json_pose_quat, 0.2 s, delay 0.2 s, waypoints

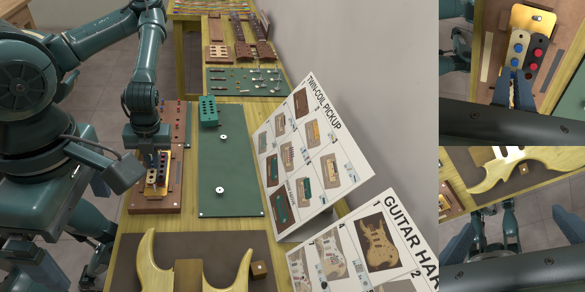R 364 -220 1163, 0 0 -100, 0 -100 0, 110. L 335 124 914, 0 1 -100, 99 13 0, 7. Base. Camera 525 -385 1471, -2 73 -68, 100 7 5
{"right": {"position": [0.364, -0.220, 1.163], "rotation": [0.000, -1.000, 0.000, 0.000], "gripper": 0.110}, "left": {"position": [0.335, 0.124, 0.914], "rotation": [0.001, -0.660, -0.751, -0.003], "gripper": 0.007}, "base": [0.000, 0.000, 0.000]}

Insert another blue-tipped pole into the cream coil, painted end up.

{"left": {"position": [0.335, 0.123, 0.914], "rotation": [0.001, -0.659, -0.752, -0.001], "gripper": 0.019}}
